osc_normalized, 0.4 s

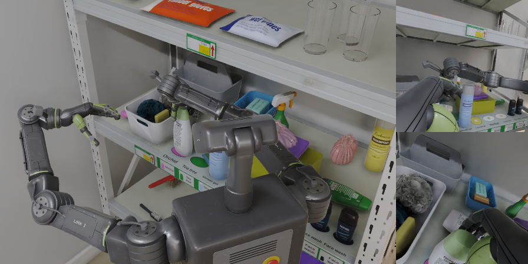R 669 -73 177, 23 10 -97, 39 -92 0, 56, tips 15 12 125, 21 82 125, 4 83 125, -13 83 121, -27 82 111. L 485 229 309, -54 -65 -54, -45 76 -47, 89, tips 15 5 125, 21 -99 126, 3 -98 126, -13 -99 122, -28 -99 105. Base. Camera -629 341 1065, 76 -28 -58, -35 -94 -1

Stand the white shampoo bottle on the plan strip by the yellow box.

[0.010, -0.001, -0.032, 0.000, 0.000, 0.000, 0.25, -0.001, 0.062, -0.009, 0.000, -0.043, -0.005, 0.000, -0.033, -0.005, 0.000, -0.011, 0.000, -0.002, -0.006, -0.001, 0.000, 0.000, 0.000, 0.000, 0.000, 0.000, -0.85, 0.000, 0.000, 0.000, 0.000, 0.000, 0.000, 0.000, 0.000, 0.000, 0.000, 0.000, 0.000, 0.000, 0.000, 0.000, 0.000, 0.000, 0.000]
